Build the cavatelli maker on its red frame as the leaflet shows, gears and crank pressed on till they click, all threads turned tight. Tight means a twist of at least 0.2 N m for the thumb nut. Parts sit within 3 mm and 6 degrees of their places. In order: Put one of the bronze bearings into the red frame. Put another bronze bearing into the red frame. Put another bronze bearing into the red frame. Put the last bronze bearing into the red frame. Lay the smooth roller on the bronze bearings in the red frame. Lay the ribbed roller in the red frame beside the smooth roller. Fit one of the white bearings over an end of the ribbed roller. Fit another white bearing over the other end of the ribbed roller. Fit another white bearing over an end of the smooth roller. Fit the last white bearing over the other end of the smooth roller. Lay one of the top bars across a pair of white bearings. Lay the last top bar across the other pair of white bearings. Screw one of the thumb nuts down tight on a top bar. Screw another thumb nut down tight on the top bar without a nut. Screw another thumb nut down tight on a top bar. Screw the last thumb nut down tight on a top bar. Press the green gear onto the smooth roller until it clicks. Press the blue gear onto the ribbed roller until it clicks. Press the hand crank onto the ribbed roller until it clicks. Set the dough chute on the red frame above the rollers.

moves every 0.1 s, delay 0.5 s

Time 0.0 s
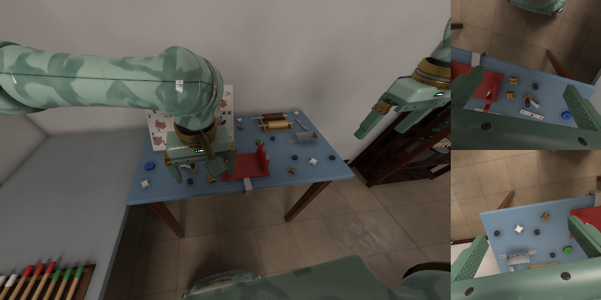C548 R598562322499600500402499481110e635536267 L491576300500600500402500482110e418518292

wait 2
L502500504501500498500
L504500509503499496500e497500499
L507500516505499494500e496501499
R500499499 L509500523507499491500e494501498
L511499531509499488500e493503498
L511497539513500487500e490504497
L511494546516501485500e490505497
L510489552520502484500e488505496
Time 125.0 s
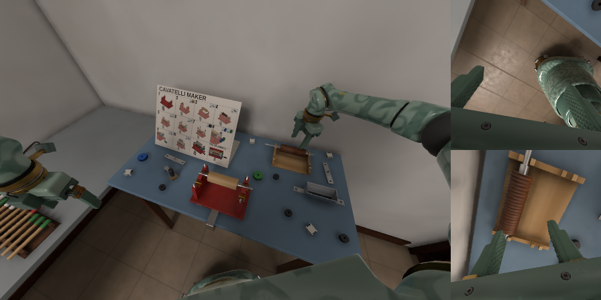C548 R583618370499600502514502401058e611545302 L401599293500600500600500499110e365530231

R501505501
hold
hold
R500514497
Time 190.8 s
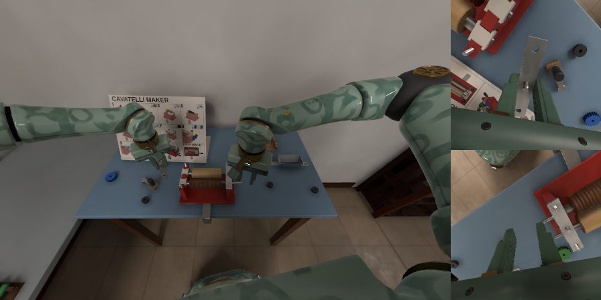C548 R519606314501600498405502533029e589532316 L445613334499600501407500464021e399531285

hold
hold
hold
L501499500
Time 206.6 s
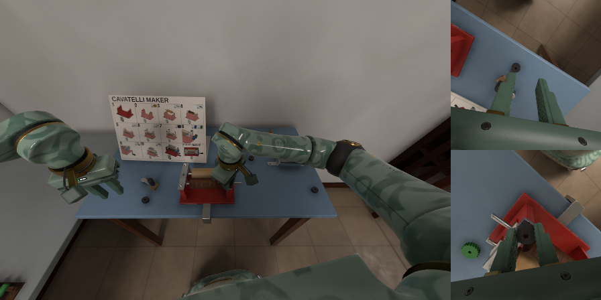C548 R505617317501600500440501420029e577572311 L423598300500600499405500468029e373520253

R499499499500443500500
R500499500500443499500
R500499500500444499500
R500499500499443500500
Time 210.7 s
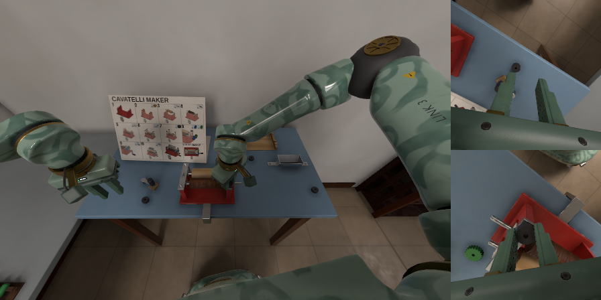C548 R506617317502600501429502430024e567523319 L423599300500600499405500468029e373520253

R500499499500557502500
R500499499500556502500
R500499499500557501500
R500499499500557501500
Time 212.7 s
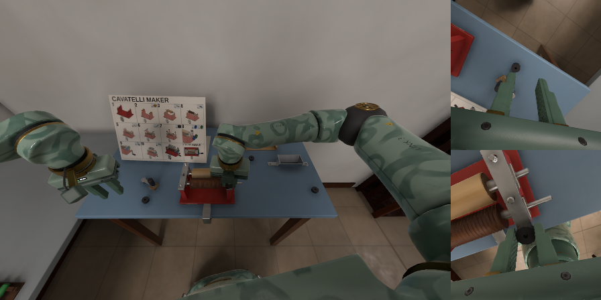C548 R506617317502600501597499476024e577552317 L423599300500600499405500468029e373520253

R502500500501557501500
R502500500501557501500
R502500500501553501500e499523490
R503500500501534500500
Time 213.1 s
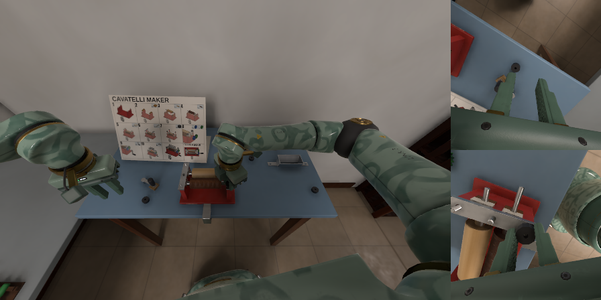C548 R506617317502600501547500412024e578560315 L423599300500600499405500468029e373520253

hold
R503500500500502500500
hold
hold
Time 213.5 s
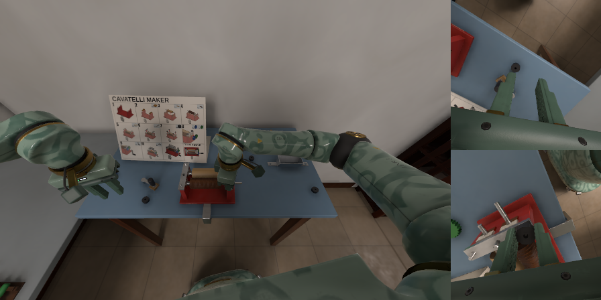C548 R506617317501600500465501406024e578568312 L423599300500600499405500468029e373520253

R501500500500500500500
hold
hold
hold
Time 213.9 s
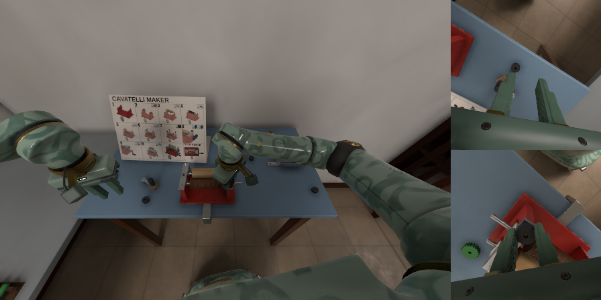C548 R505617317501600500439501421024e577572310 L423598300500600499405500468029e373520253

R500500500500500500500
hold
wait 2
R501500500500495500510
R501500500500475500500
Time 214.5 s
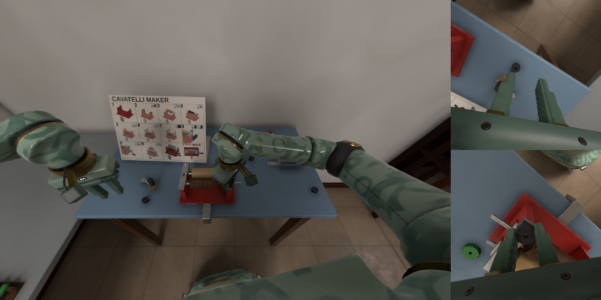C548 R505617317501600501438501421024e577572310 L423599300500600499405500468029e373520253

R502499500500454499500
R501499500500445499500
R500499499500444500500e503475510
R500499499500444500500
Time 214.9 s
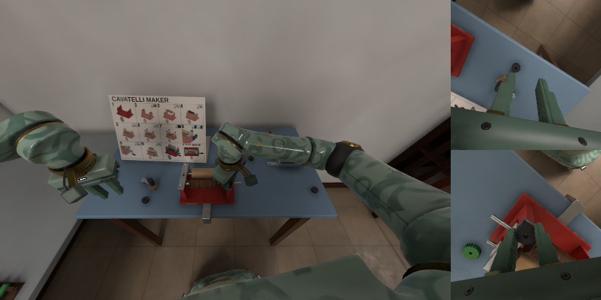C548 R505617317501600501438501421024e577573310 L423598300500600499405500468029e373520253

R500499499500443499500
R500499499500444499500
R500499500500444500500
R500499500499443500500
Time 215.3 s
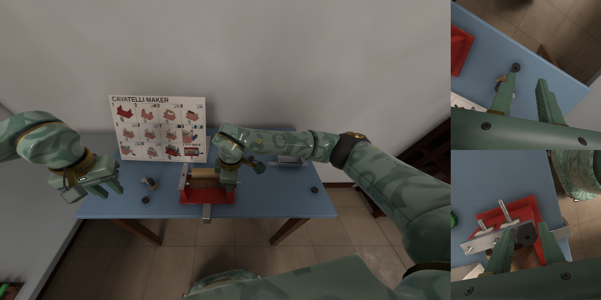C548 R506617317501600501499501400034e578567313 L423598300500600499405500468029e373520253

R500500499499443499500
R500499499500444499500
R500499499500443500500
R500499499500443500500
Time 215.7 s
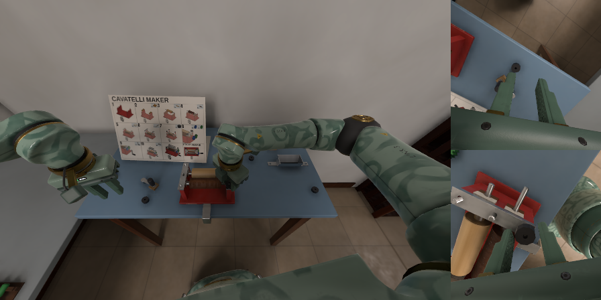C548 R506617317501600501573500432034e578558316 L423598300500600499405500468029e373520253

R500499500500443500500
R499499500500444500500
R499499500500443500500
R500499499500443500500
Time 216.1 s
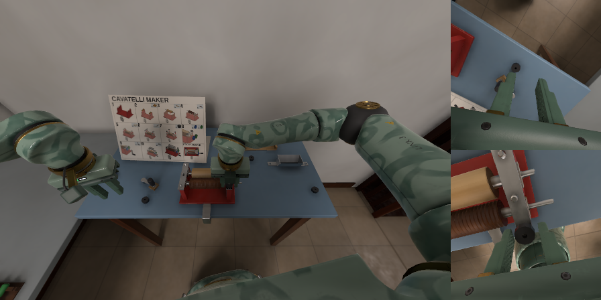C548 R506617317501600501600498509034e577550318 L423598300500600499405500468029e373520253

R501499499500443500500
R500500499500443500500
R500500500501443499500
R500499500501443499500
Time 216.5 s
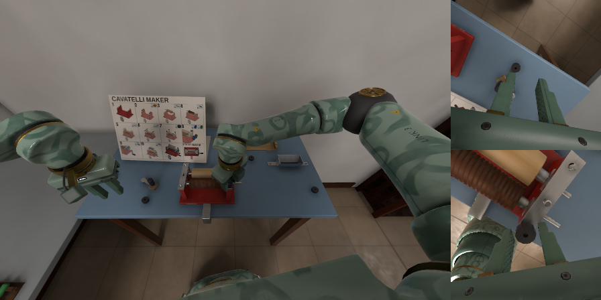C548 R506617317501600501560499580034e576543319 L423598300500600499405500468029e373520253

R500499499500443500500
R500499499500443500500
R500499500500443499500
R500500500500443499500
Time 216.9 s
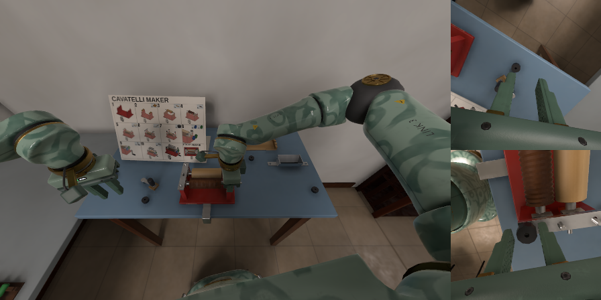C548 R506617317501600501481499598034e574537320 L423598300500600499405500468029e373520253

R500500500500444499500
R500499499500444500500
R500499499500442500500
R500499500500443500500
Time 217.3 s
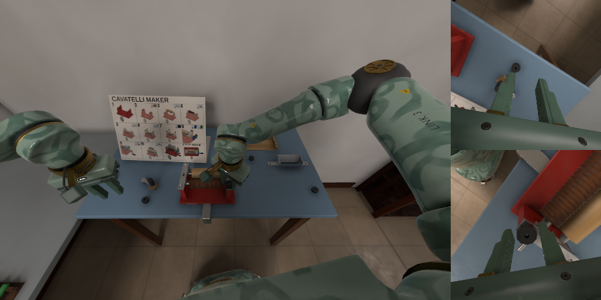C548 R506617316501600501414500551034e572531320 L423598300500600499405500468029e373520253

R500500500500447499500
R500500500501466499500
R500500499500487500500
hold
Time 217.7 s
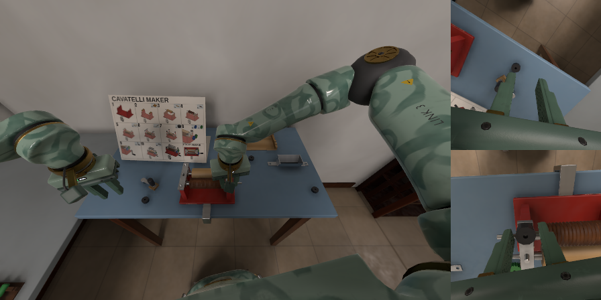C548 R506617317501600501404501471034e569526320 L423598300500600499405500468029e373520253

hold
R500499500501500500466
hold
R500499499500500500500
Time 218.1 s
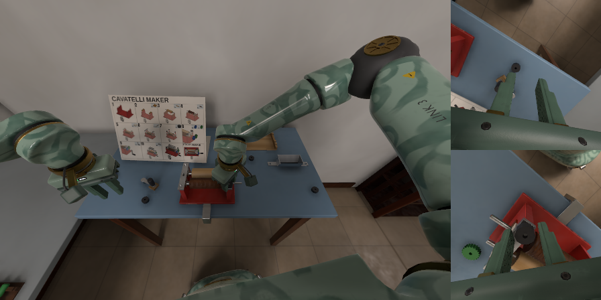C548 R506617317501600501439502421034e567523319 L423598300500600499405500468029e373520253

hold
R500499498500504500500
R500499499500524500500
R500499499499545500500
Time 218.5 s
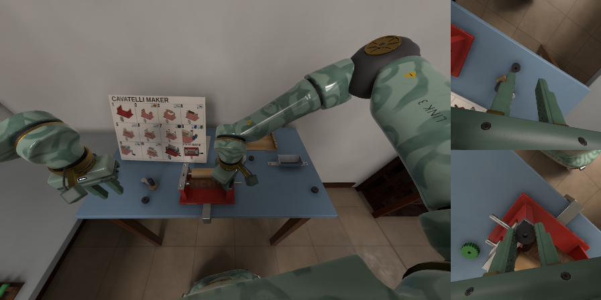C548 R506617317501600501439502421024e567523319 L423598300500600499405500468029e373520253

R500499499499555501500
R500499499499557501500
R500499499500558501500
R500499499500558501500
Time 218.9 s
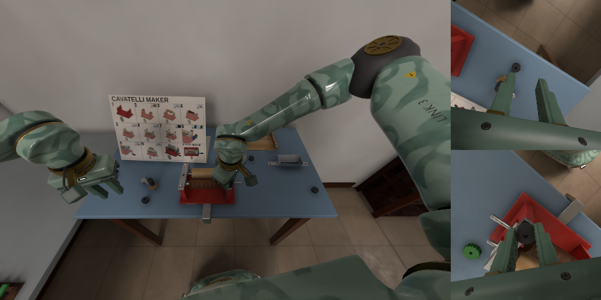C548 R506617317501600501435502424024e567523319 L423598300500600499405500468029e373520253

R500499499500557501500
R500499499500556502500
R500499499500557502500
R500499499500557502500
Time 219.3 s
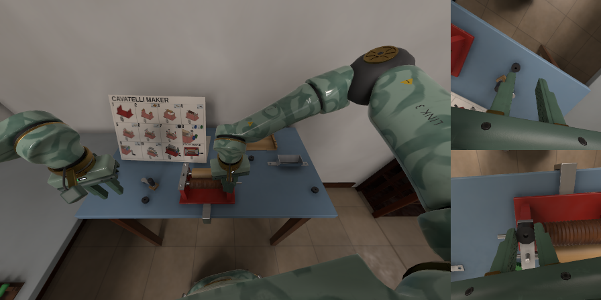C548 R506617317502600501400502493024e569526320 L423598300500600499405500468029e373520253

R500499499500556501500
R500499499500557501500
R501499499500557501500
R501499499501557501500
